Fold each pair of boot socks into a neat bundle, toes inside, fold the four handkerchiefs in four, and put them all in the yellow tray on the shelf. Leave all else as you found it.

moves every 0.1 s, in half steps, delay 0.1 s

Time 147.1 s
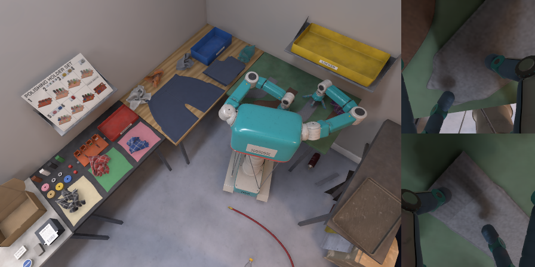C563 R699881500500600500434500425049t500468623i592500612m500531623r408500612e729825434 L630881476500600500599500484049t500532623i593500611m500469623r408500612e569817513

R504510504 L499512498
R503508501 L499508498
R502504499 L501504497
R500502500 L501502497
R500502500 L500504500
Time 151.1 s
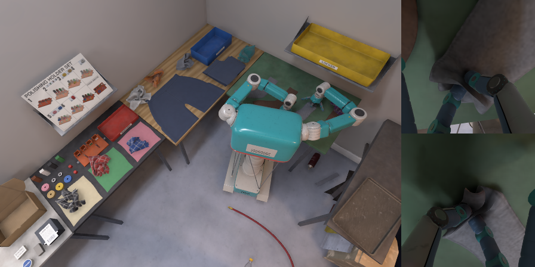C563 R697884498500600500434500425001t500495623i588500615m500509623r411500615e729827433 L634884475501600500599499484001t500504624i591500613m500490624r409500613e573819510

Ri498500501r504500502 Li495500503r504500503
Ri495500503r502500501 Li494500504r504500503
Rr502500501 Li494500503
Ri495500503r505500503 Li494500503
Li494500503
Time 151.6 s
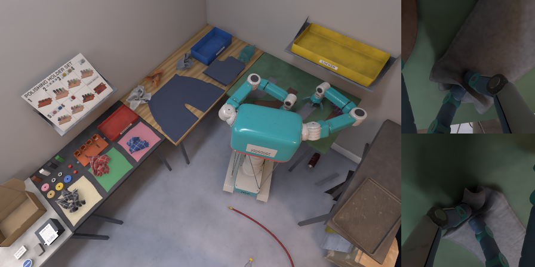C563 R697884498500600500434500425001t500495623i582500619m500509623r416500618e729827433 L634884475501600500599499484001t500504624i582500618m500490624r415500617e573819510

R501498497i497500501 L497498499i495500503
R499494498 L497494499i495500502
R498484496i498500501 L497484499
R496472496i497500501 L497474499
R494462492 L496464500
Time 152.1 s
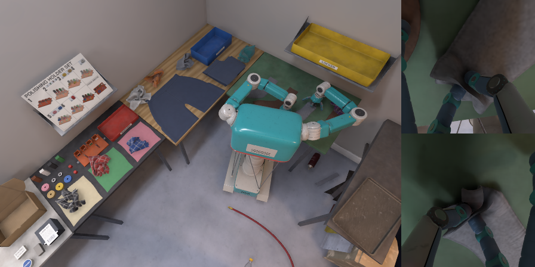C563 R697882497500600500434500425001t500495623i578500621m500509623r420500620e729826433 L634882475500600500599500484001t500504624i575500622m500490624r415500618e572818510

R491458491 L492460502
R488456490 L487458502
R485458488 L482458500
R480458488 L479456502
R477458485 L474458502
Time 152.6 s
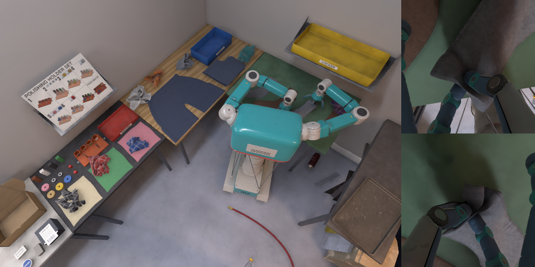C563 R694872495500600500434500425001t500495623i576500622m500509623r420500620e730822432 L631872476500600500599500484001t500504624i575500622m500490624r415500618e570812512

R477460485 L470460502
R476464483 L468464503
R477470485 L470470502
R480476488 L472476503
R486484489 L480482501
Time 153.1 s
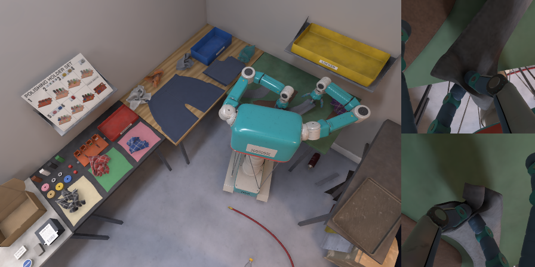C563 R687863491500600500434500425001t500495623i576500622m500509623r420500620e729818432 L623863477501600500599500484001t500504624i575500622m500490624r415500618e563807515

R490490494 L488488499
R496494497
hold
L499498498
hold
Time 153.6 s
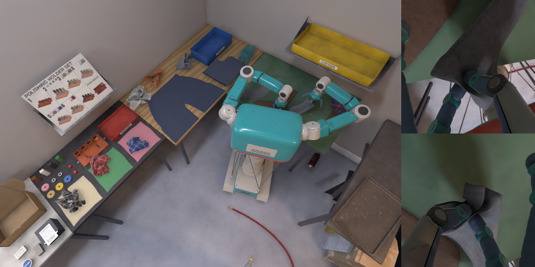C563 R686861490499600500434500425001t500495623i576500622m500509623r420500620e729817433 L621861477500600500599500484001t500504624i575500622m500490624r415500618e561805517

hold
hold
R495500503 L496502502
R487506506 L490506507500502500500
R479514515501504497500 L481514516
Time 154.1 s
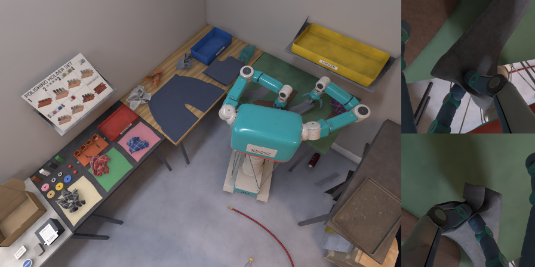C563 R685862491499600500434500425001t500495623i576500622m500509623r420500620e729817433 L620861477500600500599500484001t500504624i575500622m500490624r415500618e561806517

R472520525501506497500 L471520523498504501500
R463520534500506500500 L463520532498506501500
R457516539500508500500 L456518542500508500500
R455510545502510499500 L455512548501510502500
R455504548502510499500 L455506552501510502500
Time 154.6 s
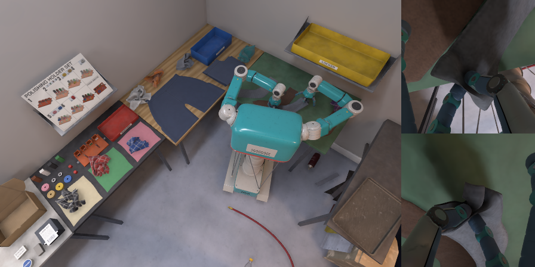C563 R677867498500600500430500428001t500495623i576500622m500509623r420500620e725822445 L613866485500600500598500479001t500504624i575500622m500490624r415500618e551809522

R460502549500510500500 L456500556500510500500
R461500551500510500500 L458500559500510500500
R463498552502510499500 L461500565500510500500
R466498553502510499500 L464500567501510502500
R471498553502510499500 L467498568501510502500
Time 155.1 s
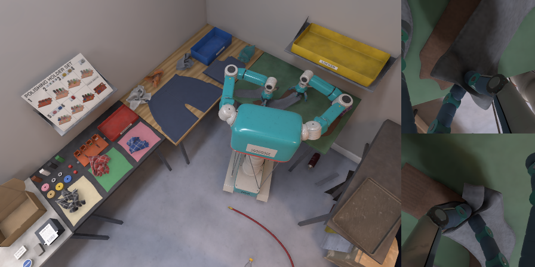C563 R666868512501600500424500435001t500495623i576500622m500509623r420500620e715825460 L601868501500600500595500470001t500504624i575500622m500490624r415500618e534811527

R475498553502510499500 L470498569500510500500
R479498547501508502500 L475498562500510500500
R483498538501508502500 L480498550500508500500
R489496523 L488496533
R494496514502502499500 L492496520
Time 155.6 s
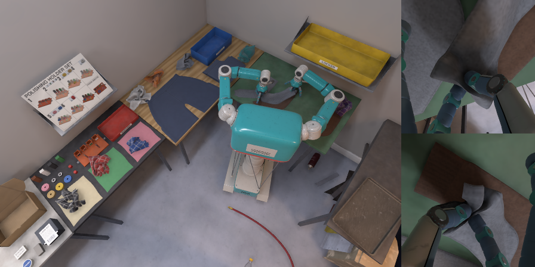C563 R660868526500600500418500442001t500495623i576500622m500509623r420500620e705825470 L594868519500600499592500461000t500504624i575500622m500490624r415500618e523813528

hold
L498498501501502502500
hold
hold
hold
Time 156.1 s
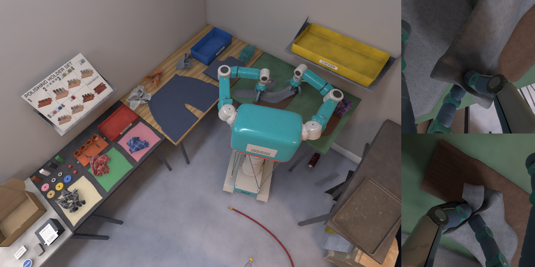C563 R659868528501600500418501442001t500495623i576500622m500509623r420500620e703825471 L593868521499600500592501461000t500504624i575500622m500490624r415500618e522813528

B500500505
B500500518
R497496499 B500500536
B500501551
L497498499 B500503558
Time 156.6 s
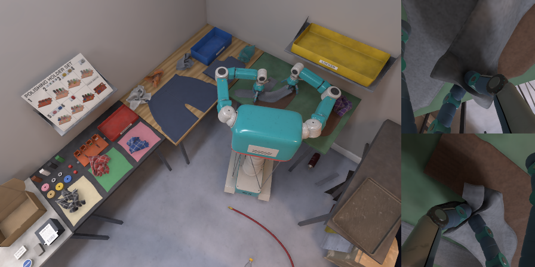C563 R652868532500600501423501437001t500495623i576500622m500509623r420500620e701825477 L587868521499600500594501467001t500504624i575500622m500490624r415500618e517813524

R498500501 B500505558
B500507549
B500509533
R504498498 B500511516
R504496496 L503496496
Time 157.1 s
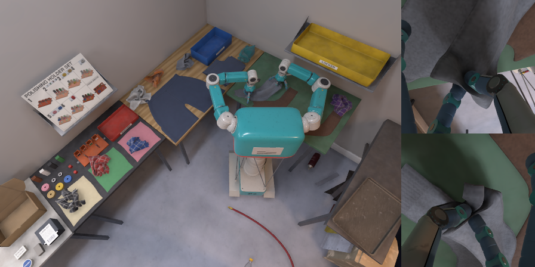C563 R633868542500600500434501425001t500495623i576500622m500509623r420500620e690825497 L571868520499600499599500483000t500504624i575500622m500490624r415500618e501813510

hold
hold
hold
hold
B500500500
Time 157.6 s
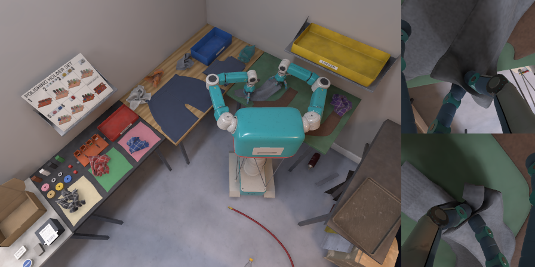C563 R633868542500600501435501424001t500495623i576500622m500509623r420500620e690825498 L571868519499600500599501484000t500504624i575500622m500490624r415500618e500813509

hold
R498496501 L498496501
R496496504 L496498504
R494498510 L494498510
R489498514 L490498516
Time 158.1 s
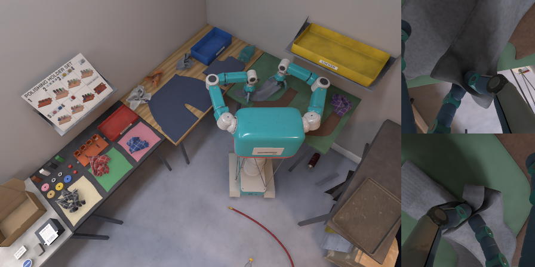C563 R633868543500600500435501424001t500495623i576500622m500509623r420500620e689825498 L570868520499600499599501484000t500504624i575500622m500490624r415500618e500813509

R486500521 L487500522
R484500526 L484502526
R484502526 L484504526
R486502525 L486504525
R488504524 L488506524
